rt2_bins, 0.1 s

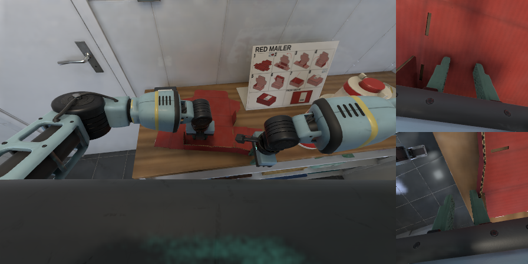R 352 -217 55, 6 -1 -100, 100 -3 6, 26. L 471 -8 16, 14 0 -99, -2 -100 0, 40. Base. Head 0 57. Camera 154 1 554, 54 0 -84, 0 -100 0

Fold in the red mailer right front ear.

0 139 130 128 128 128 128 190 128 128 128 128 128 128 161 128 128 128 128 128
